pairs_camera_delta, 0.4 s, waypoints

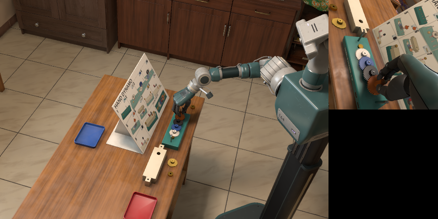R 82 15 1977, -8 68 73, -89 28 -36, 6, tips 15 36 124, 23 58 125, 6 57 125, -10 43 55, -22 42 51. Base. Camera 1481, 6 -71 -70

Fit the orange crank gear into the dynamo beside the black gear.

position x=+0 y=+0 z=+0 rotation rx=-0.1 ry=-0.1 rz=-0.2 grip=+4 thumb thumb_x=+0 thumb_y=-3 thumb_z=+0 index index_x=+0 index_y=+2 index_z=+0 middle middle_x=+0 middle_y=+2 middle_z=+0 ring ring_x=+0 ring_y=-1 ring_z=+0 little little_x=+0 little_y=+0 little_z=+0 | base forward=+0 left=+0 turn_left=+0.0
